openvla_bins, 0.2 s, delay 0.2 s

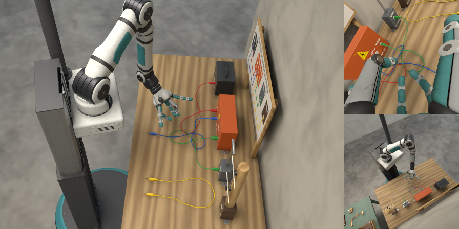R 11 3 1857, 57 80 20, -51 14 85, 40, tips 0 -28 147, 113 -36 129, 16 22 147, -16 22 147, -113 -36 129. Base. Camera 1600, 5 -61 -79

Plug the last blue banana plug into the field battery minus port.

121 131 126 130 150 148 64 128 128 128 128 128 128 128 128 128 128 128 128 128 128 128 128 128 128
